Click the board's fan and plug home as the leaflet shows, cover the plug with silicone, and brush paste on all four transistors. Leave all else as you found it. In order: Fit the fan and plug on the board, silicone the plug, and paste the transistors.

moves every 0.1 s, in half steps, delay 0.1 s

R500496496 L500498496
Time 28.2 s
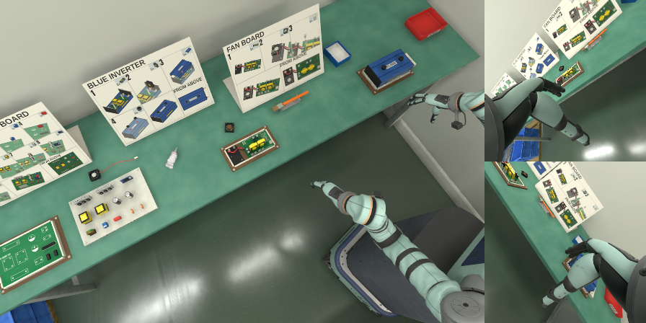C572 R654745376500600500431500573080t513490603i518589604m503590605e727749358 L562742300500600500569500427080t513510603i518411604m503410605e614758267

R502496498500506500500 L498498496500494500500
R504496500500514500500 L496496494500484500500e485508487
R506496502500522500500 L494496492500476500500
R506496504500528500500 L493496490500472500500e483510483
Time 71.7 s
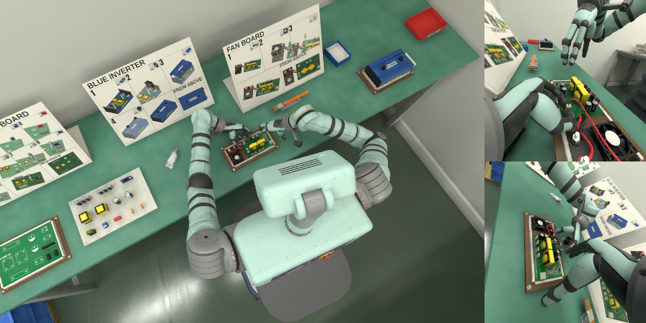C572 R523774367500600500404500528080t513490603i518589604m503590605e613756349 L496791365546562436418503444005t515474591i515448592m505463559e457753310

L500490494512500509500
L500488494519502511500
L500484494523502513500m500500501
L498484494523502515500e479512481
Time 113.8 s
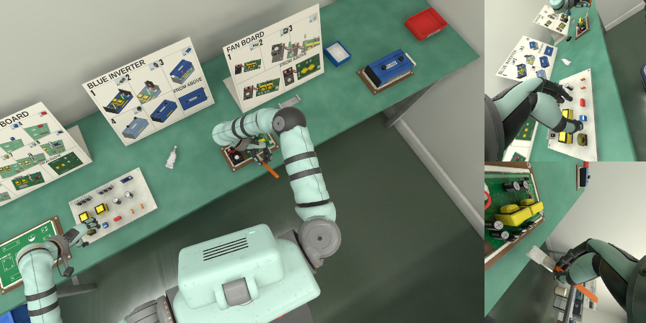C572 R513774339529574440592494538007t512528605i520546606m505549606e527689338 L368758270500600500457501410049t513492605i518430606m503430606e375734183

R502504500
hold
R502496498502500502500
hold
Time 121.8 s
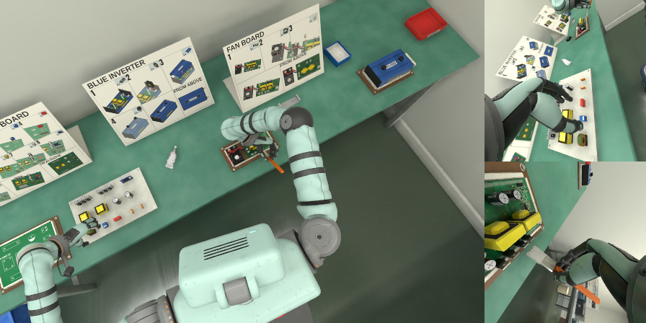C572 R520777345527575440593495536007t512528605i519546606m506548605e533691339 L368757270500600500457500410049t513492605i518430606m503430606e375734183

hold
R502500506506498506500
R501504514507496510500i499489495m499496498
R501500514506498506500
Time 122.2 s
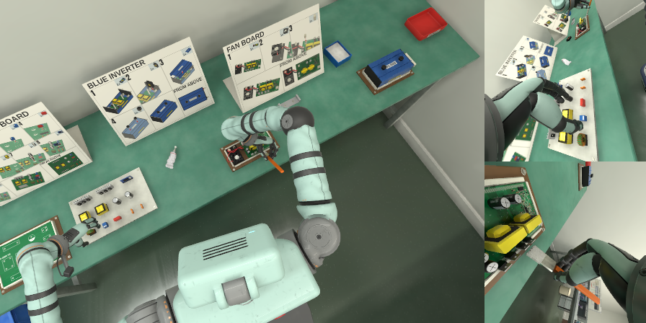C572 R520777346525578443593498537007t512528605i519546606m506549605e535691339 L368758270500600500457501410049t513492605i518430606m503430606e375734183

R499496510
R504494508
R508496506
R504498502
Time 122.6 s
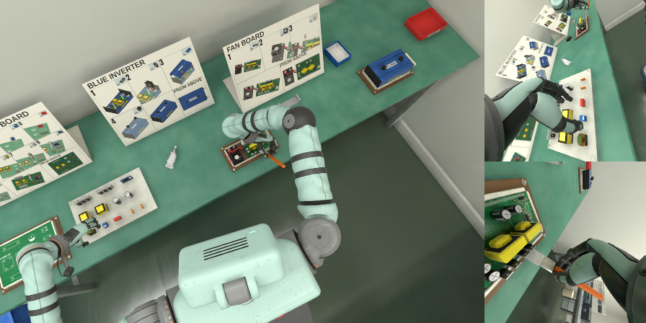C572 R520777348524579443593498537007t512528605i521546605m505549605e535691339 L368758270500600500457500410049t513492605i518430606m503430606e375734183

R496498496
R490498493
R490496493
R500496498
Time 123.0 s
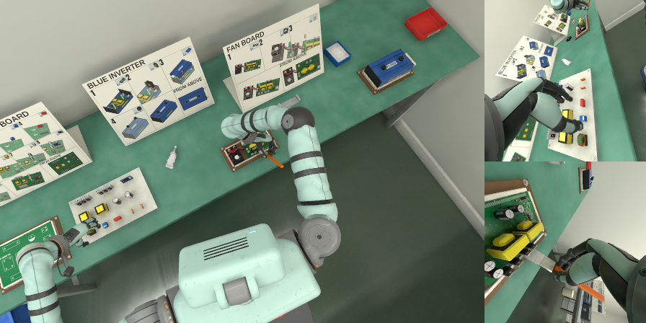C572 R518777348524579443593498537007t512528605i521546606m505549605e534691339 L368757270500600500457500410049t513492605i518430606m503430606e375734183

R510498503
R514498505500500502500
R514498505
R504498500
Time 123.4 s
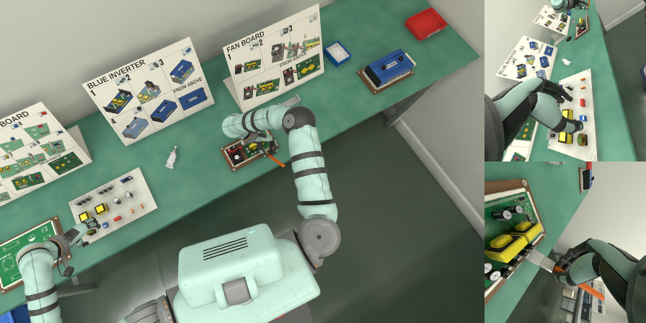C572 R520777348524579443593499537007t512528605i521546606m505549605e535691339 L368758270500600500457500410049t513492605i518430606m503430606e375734183

R494496496
R490496493
R490498493
R500498498
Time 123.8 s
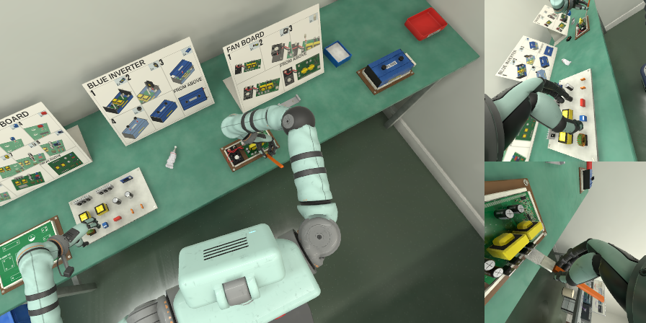C572 R518777347524579443593498537007t512528605i521546606m505549605e534690339 L368758270500600500457500410049t513492605i518430606m503430606e375734183

R510496505
R514498507
R514498505
R504498500
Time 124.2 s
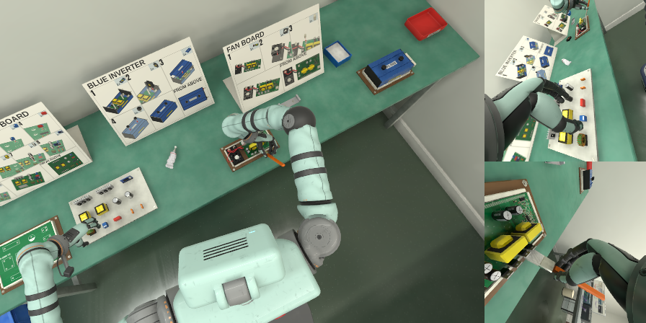C572 R520777348524579443593499537007t512528605i521546606m505549605e535690339 L368757270500600500457500410049t513492605i518430606m503430606e375734183

R494496496t505517494
R490496493
R492498494
R500498498
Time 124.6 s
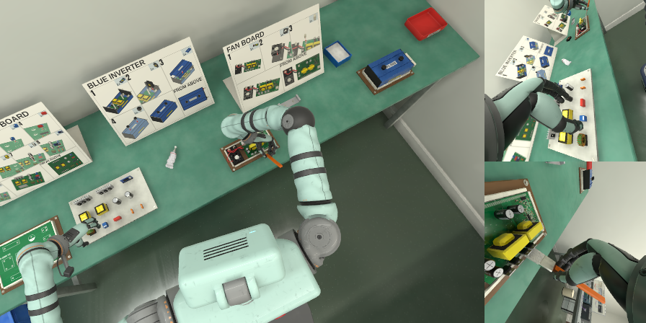C572 R518777348524579443593499537007t513528605i521546606m505549605e534690339 L368758270500600500457500410049t513492605i518430606m503430606e375734183

R510498505
R514498507
R514496505
R504496500e506508502
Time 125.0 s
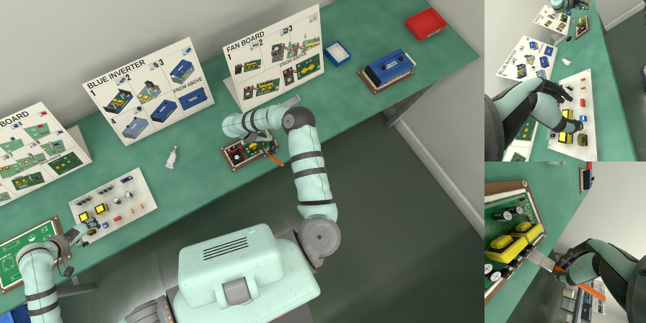C572 R520777349524579443593499537007t513528605i521546606m505549605e535690339 L368757270500600500457500410049t513492605i518430606m503430606e375734183

R494498496e500506500
R490498491
R492498494
R500498498
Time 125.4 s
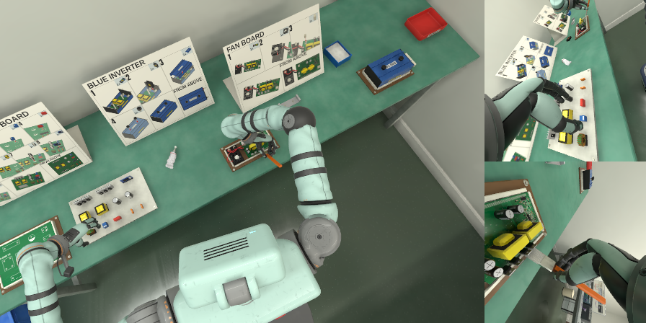C572 R518777348524579443593498537007t513528605i521546606m505549605e534691339 L368758270500600500457500410049t513492605i518430606m503430606e375734183

R510498503t503517494i496488495m500496499
R514498507
R514496505
R504496500
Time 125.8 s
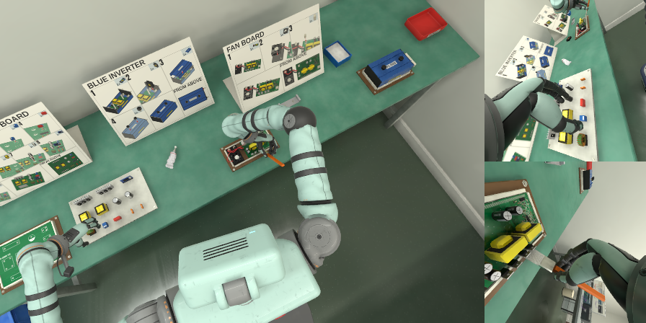C572 R520777349524579443593499537007t512528605i520547606m505549605e536691340 L368757270500600500457500410049t513492605i518430606m503430606e375734183

R494498496
R490498493
R490496493
R500498498
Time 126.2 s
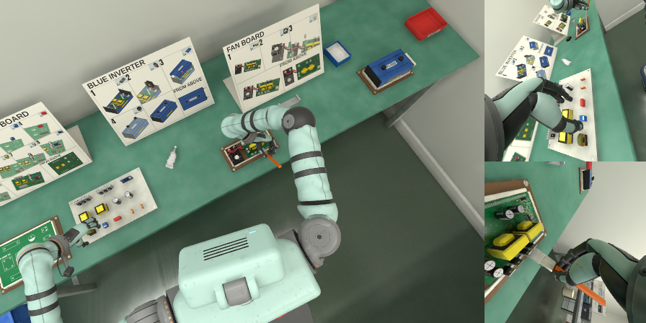C572 R518777348524579443593498537007t513528605i519547606m505549605e534691339 L368758270500600500457500410049t513492605i518430606m503430606e375734183

R510498503
R514498507
R514498507
R504496500
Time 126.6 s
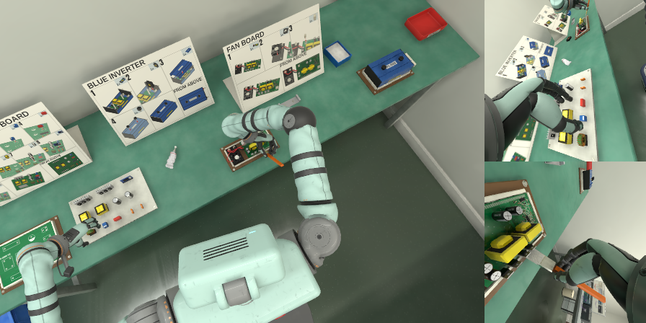C572 R519777349524579443593499537007t512528605i519547606m505549605e535691339 L368757270500600500457500410049t513492605i518430606m503430606e375734183

R496496496
R496498496
hold
hold
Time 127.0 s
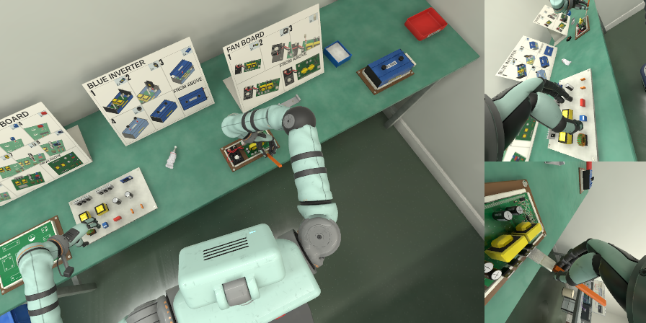C572 R519777348524579443593498537007t513528605i519547606m505549605e535691339 L368758270500600500457500410049t513492605i518430606m503430606e375734183

hold
R496496496
R492496494
R500498498
R510498505
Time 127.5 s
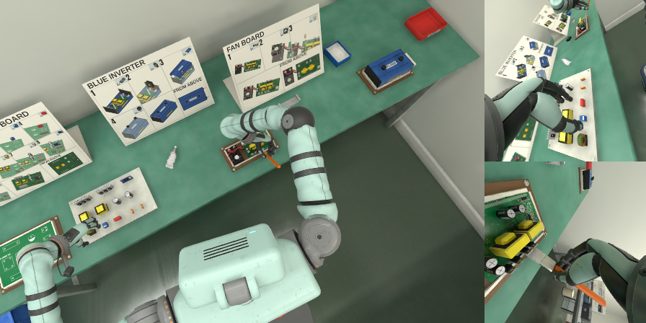C572 R518777348524579443593498537007t513528605i519547606m505549605e534690339 L368758270500600500457500410049t513492605i518430606m503430606e375734183

R514498507
R514498505
R504498500
R494496496
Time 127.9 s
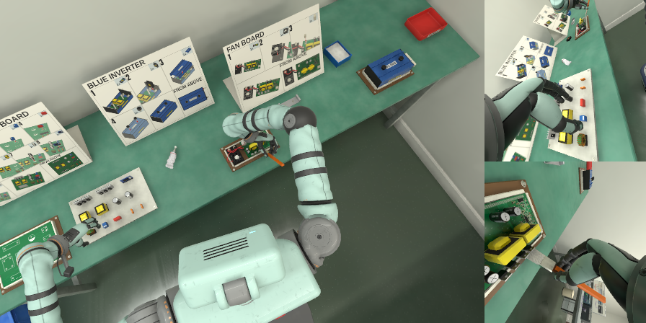C572 R520777349524579443593499537007t512528605i519547606m505549605e535690339 L368757270500600500457500410049t513492605i518430606m503430606e375734183

R490496493
R490498493
R500498498
R510498503
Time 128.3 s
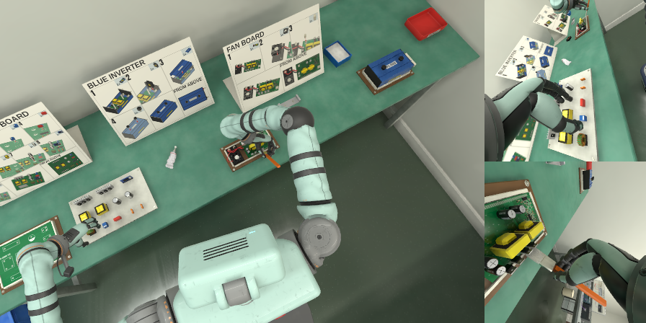C572 R518777348524579443593498537007t513528605i519547606m505549605e534690339 L368758270500600500457500410049t513492605i518430606m503430606e375734183

R512498495
R513496487
R517478485502496502500
R519462487502492504500
